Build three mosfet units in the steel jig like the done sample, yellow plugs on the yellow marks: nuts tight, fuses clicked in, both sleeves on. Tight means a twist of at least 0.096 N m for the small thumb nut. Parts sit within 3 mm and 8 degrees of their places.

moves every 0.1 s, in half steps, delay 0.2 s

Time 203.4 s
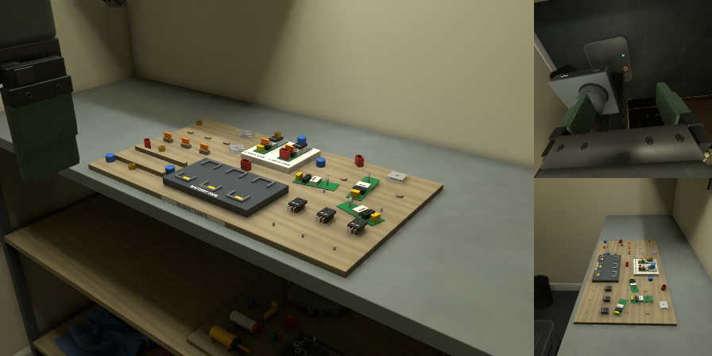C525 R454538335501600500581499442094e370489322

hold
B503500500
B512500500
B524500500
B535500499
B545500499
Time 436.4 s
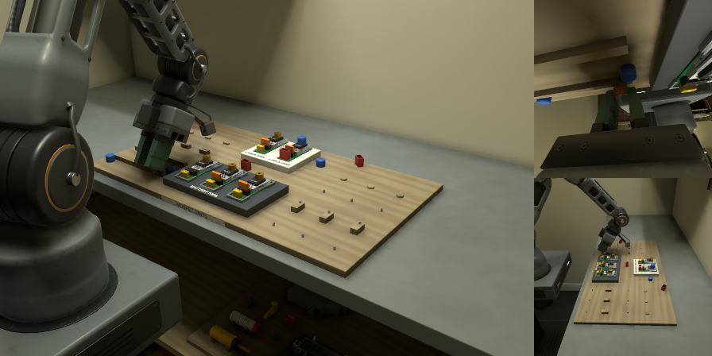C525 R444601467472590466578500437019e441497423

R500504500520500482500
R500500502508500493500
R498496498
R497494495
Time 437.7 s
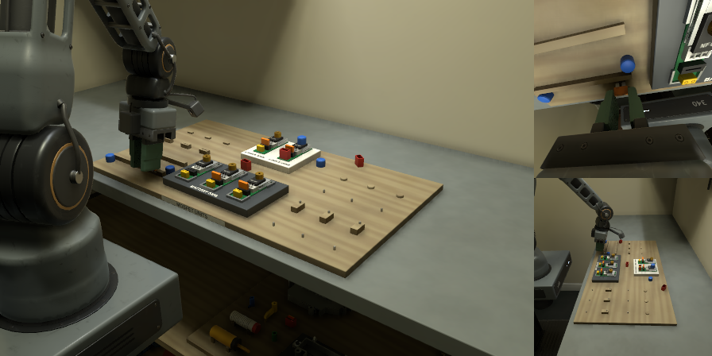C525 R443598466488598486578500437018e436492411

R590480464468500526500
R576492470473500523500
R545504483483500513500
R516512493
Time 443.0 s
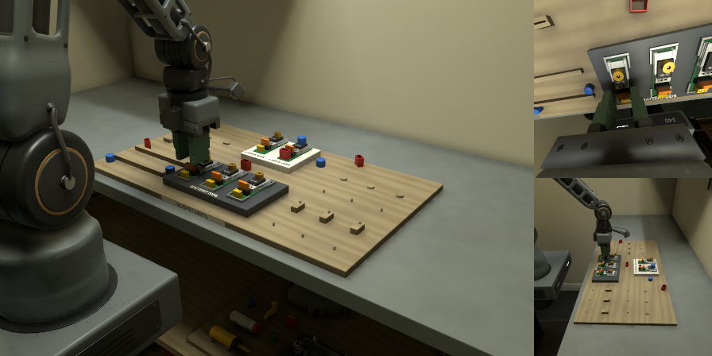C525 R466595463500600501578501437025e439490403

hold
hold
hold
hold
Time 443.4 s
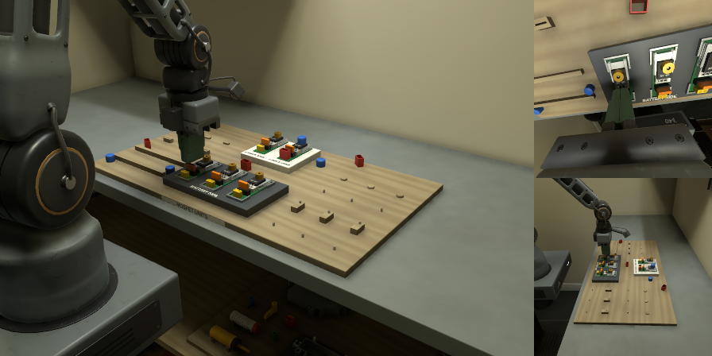C525 R466595463500600501578501437000e439490403

R502506500
R502512500
R500518500
R500520500
R498522500
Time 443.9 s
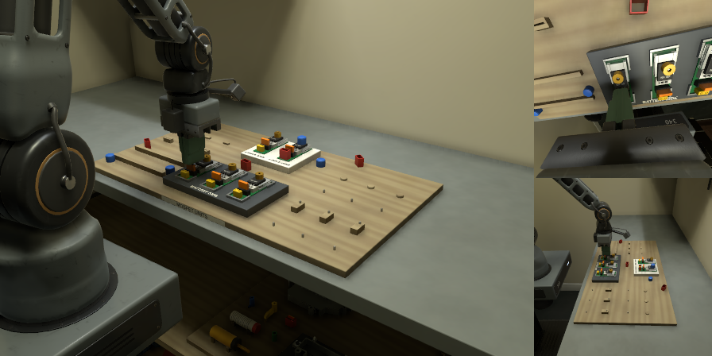C525 R466596463500600501578501437000e440490405

hold
hold
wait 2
R498510500
R498500500
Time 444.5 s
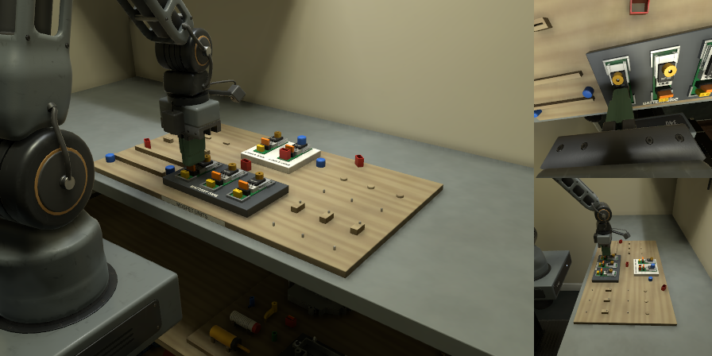C525 R466596463500600502578501437000e440490405

R498492500
R503484497
R525482481
R547486461
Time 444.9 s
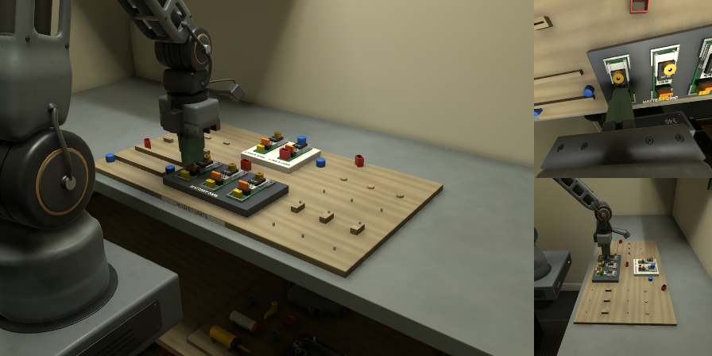C525 R466595462500600501578501437000e439490403

R567494445
R580498435
R577504437
R567506447
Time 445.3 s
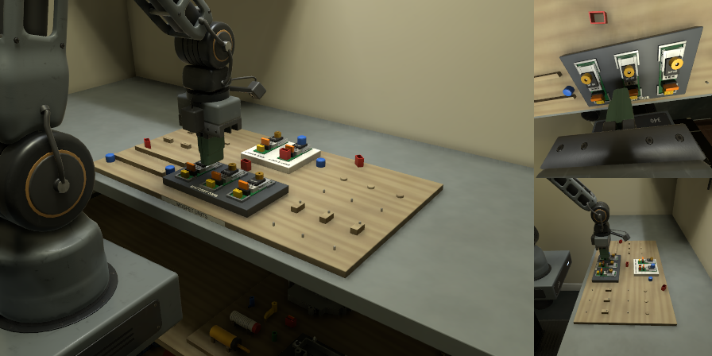C525 R480593451500600502577501437000e441489398

R544510467
R520512484
R508510493
R502512498
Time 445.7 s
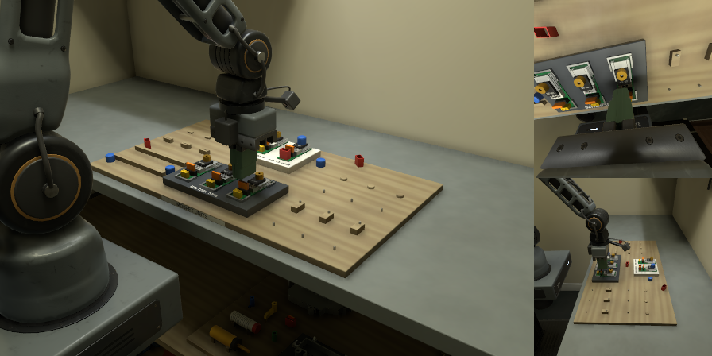C525 R490595443500600502578501437000e444489398

R500518500
R500522500
R498520500
hold
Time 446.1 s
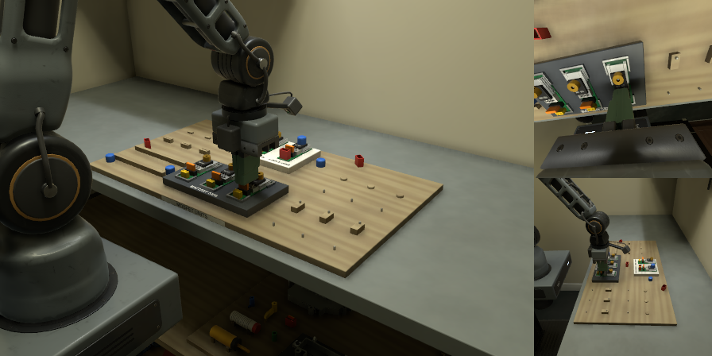C525 R491596443501600501578500437000e445489399

hold
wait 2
R498510500
R498500500500500500524
R500494500
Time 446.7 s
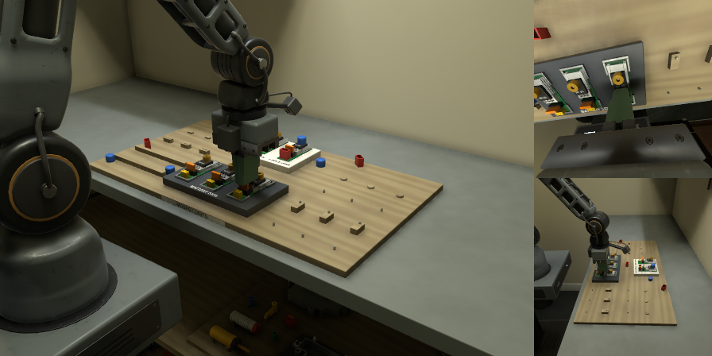C525 R491596443501600501578500437000e445490399

R500490500
R500492500
hold
hold
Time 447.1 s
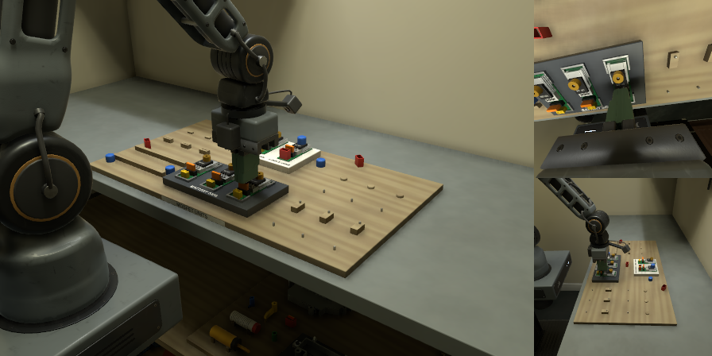C525 R490595443501600501578500437002e444489398

hold
hold
hold
R510500510500512500500
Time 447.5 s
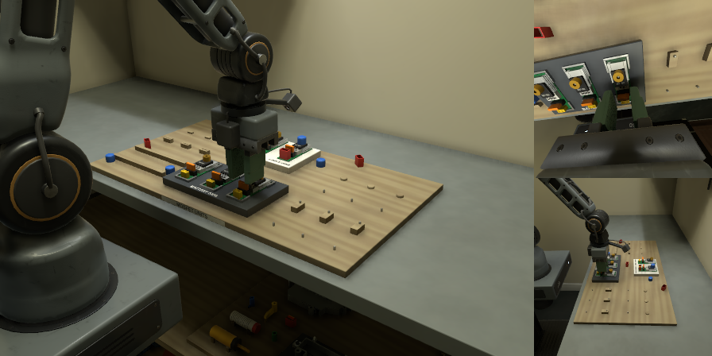C525 R490595443501600501578500437024e444489398

R524500524500528500500
R544500544500550500500
R560500562500570500503
R568500572500580500500
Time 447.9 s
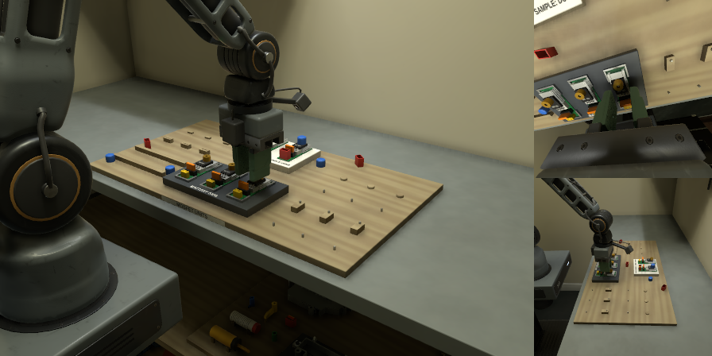C525 R496595448501600501562500422024e448491402

R570500575500584500500
R572500575500586500500
R572502575502584500503
R565508569502576498500
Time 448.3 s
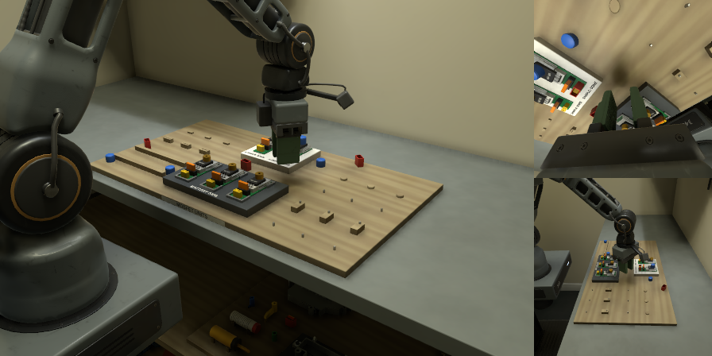C525 R511595465500600500503500400027e460499414

R553514557500566498500
R538516541500546500500
R523514525500528500500
R510508510
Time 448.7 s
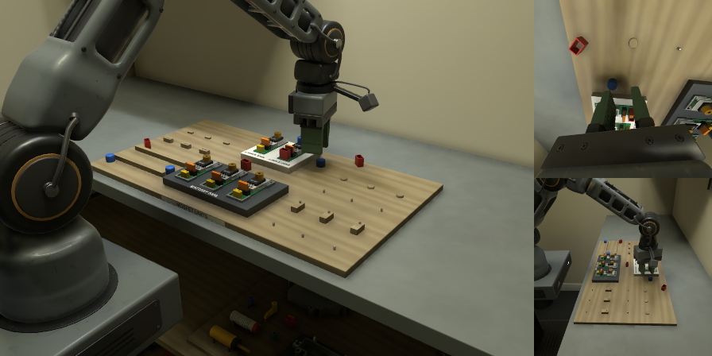C525 R523597478500600500456500410027e469509423

R503502503502502498500
R500500500
R500500498500500500500
R500500500
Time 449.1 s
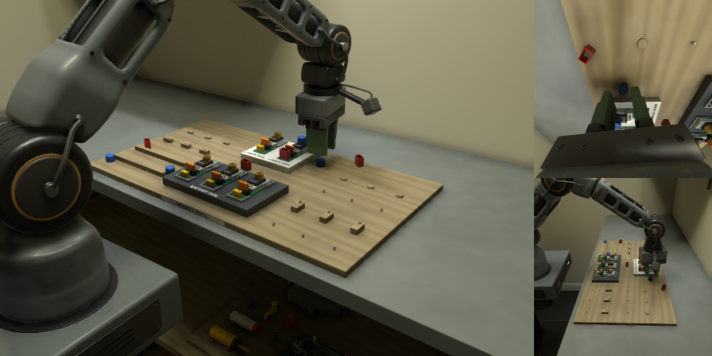C525 R524598479501600501451501413027e470511424

hold
hold
R500516500
R502532500
R502530500
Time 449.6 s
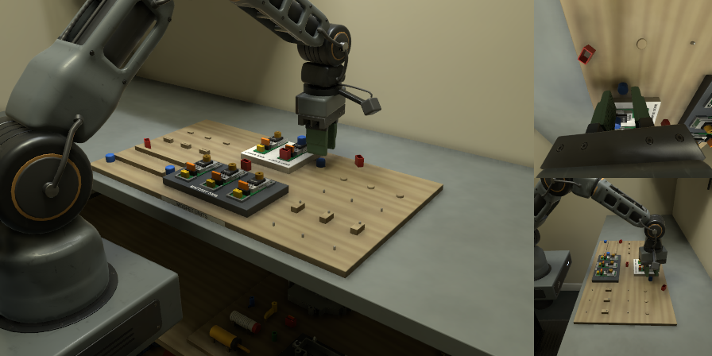C525 R524599479501600501451501413027e471511425

R500520498
R500510498
R500506500
hold
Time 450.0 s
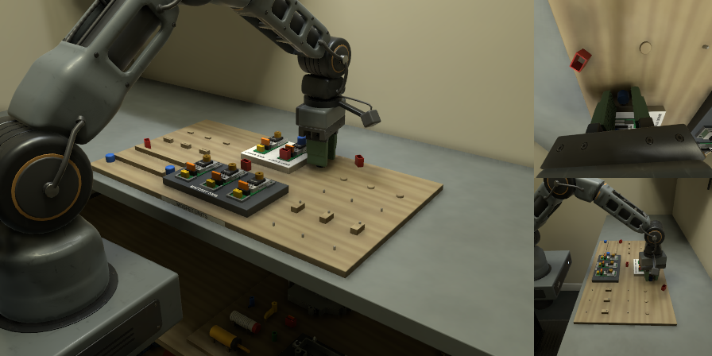C525 R524604479501600501451501413027e472513426

hold
R500500500500500500493
hold
hold
R500500500500500500493
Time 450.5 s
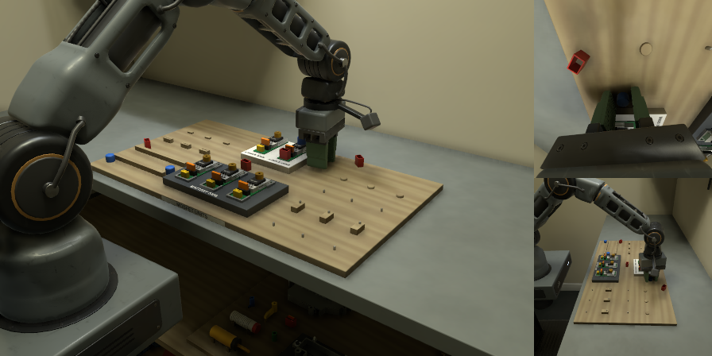C525 R524605479501600501451501413027e472513426

hold
R500500500500500500493
hold
hold
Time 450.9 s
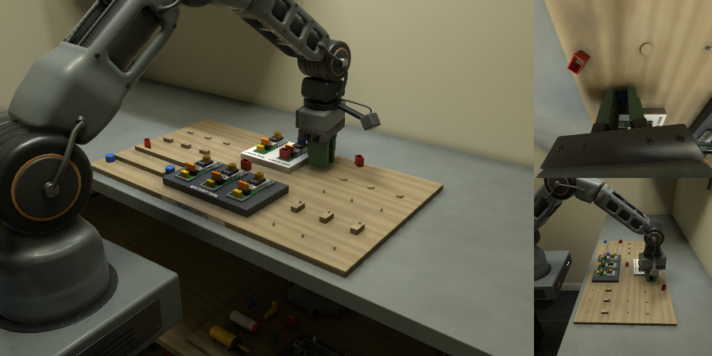C525 R524605479501600501451501413017e472513426

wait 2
R500478500
R498456498
R490440490500492498500
R476440476501484496500
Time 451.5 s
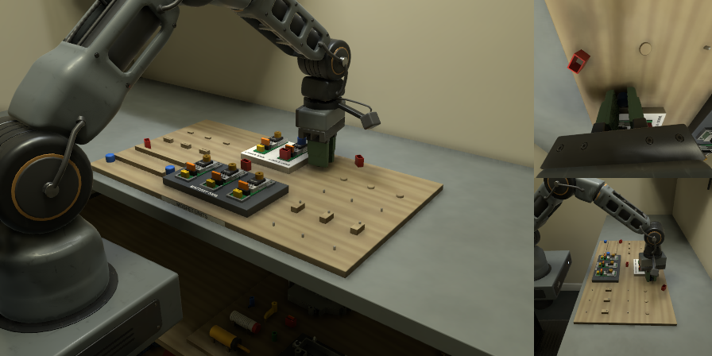C525 R524602479501600501451501413017e471511425

R453460453500470492500
R433484432499454487500
R423496422499446485500
R421500421497446485500
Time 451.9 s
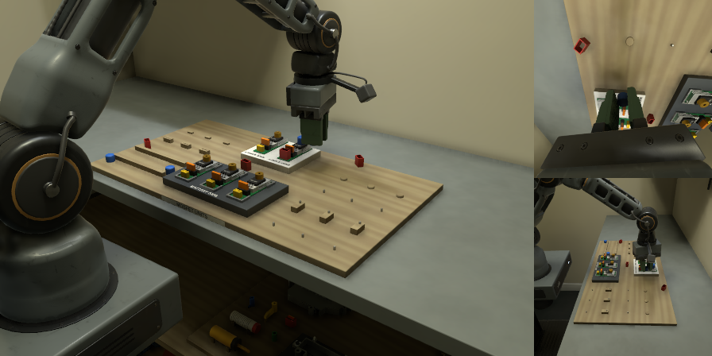C525 R517591471506600502468504405017e460499415

R426500427495450485500
R438500437494458489500
R458500456495470493500
R475502474497482495500
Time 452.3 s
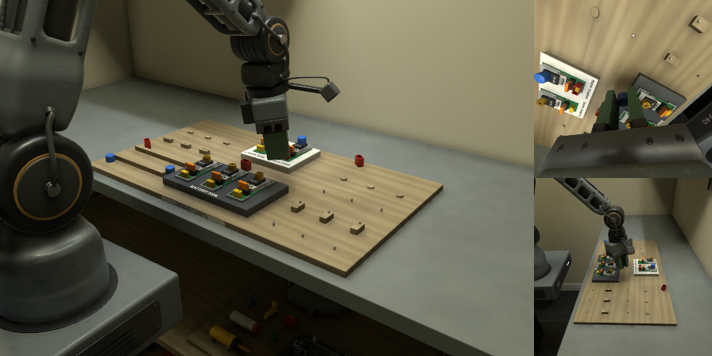C525 R500591454517598504507503400017e445490401

R488508489498492498500
R497512497
hold
hold
